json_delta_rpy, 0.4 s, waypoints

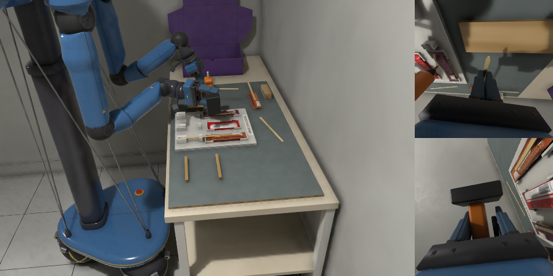R 486 -86 156, 89 -45 -5, 5 20 -98, 51. L 457 146 100, 40 -8 -91, 21 98 0, 7. Base. Camera 384 -1281 772, 4 83 -55, 100 -8 -4

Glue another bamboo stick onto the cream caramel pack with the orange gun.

{"right": {"position": {"x": -0.2, "y": 0.0, "z": 0.5}, "rotation": {"roll": 0.0, "pitch": 0.0, "yaw": -0.1}, "grip": 0.54}, "left": {"position": {"x": -70.1, "y": 31.7, "z": -6.8}, "rotation": {"roll": -0.3, "pitch": 0.8, "yaw": 11.5}, "grip": 0.07}, "base": {"forward": 0.0, "left": -0.1, "turn_left": 0.0}}
